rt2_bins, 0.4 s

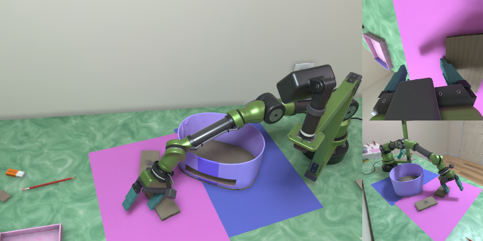R 345 644 46, 22 53 -82, -31 -76 -58, 88. Camera -122 1076 971, 44 -60 -67, -79 -61 2

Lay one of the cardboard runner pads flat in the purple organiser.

0 117 99 121 88 145 126 15
